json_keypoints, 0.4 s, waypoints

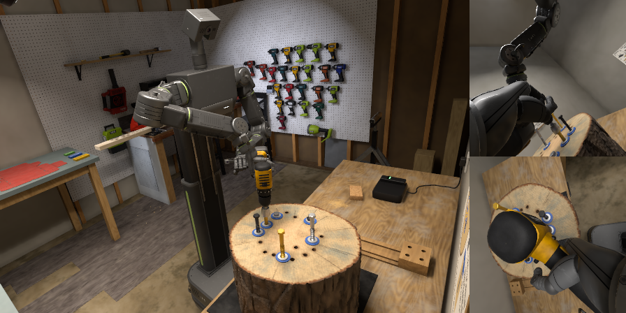R 540 -139 1120, 79 47 -40, -18 -44 -88, 6, tips 27 27 94, 20 54 85, 4 36 74, -8 29 69, -25 43 67. L 369 -142 1064, 56 -60 -57, -37 44 -82, 0, tips 29 -55 86, 17 -35 54, 5 -34 54, -8 -32 49, -19 -32 46. Base. Camera 1113 -817 1566, -69 61 -38, 70 71 -12
{"right": {"points": [445.8, -195.7, 1167.4, 542.7, -133.8, 1130.9, 538.0, -145.0, 1108.3], "thumb": [26.6, 26.6, 94.4], "index": [19.6, 54.1, 85.3], "middle": [4.3, 35.7, 74.5], "ring": [-8.0, 29.1, 69.3], "little": [-25.2, 42.7, 67.2]}, "left": {"points": [301.6, -70.6, 1132.8, 365.1, -138.0, 1055.9, 372.5, -146.8, 1072.3], "thumb": [29.1, -54.7, 85.8], "index": [17.3, -35.0, 53.7], "middle": [4.9, -33.6, 54.0], "ring": [-8.3, -31.9, 49.4], "little": [-18.6, -31.8, 46.1]}, "base": [0.0, 0.0, 0.000]}

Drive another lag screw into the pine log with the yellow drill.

{"right": {"points": [441.8, -196.5, 1167.5, 539.6, -138.1, 1128.4, 535.5, -146.4, 1110.7], "thumb": [25.7, 70.2, 71.7], "index": [15.4, 38.1, 44.0], "middle": [3.4, 37.2, 41.6], "ring": [-9.1, 35.9, 38.1], "little": [-18.8, 35.3, 36.3]}, "left": {"points": [308.9, -63.1, 1128.5, 370.7, -132.5, 1051.8, 378.2, -141.0, 1068.3], "thumb": [29.1, -56.0, 85.7], "index": [17.4, -34.9, 53.6], "middle": [4.9, -33.7, 53.9], "ring": [-8.3, -31.8, 49.7], "little": [-19.5, -31.8, 46.4]}}
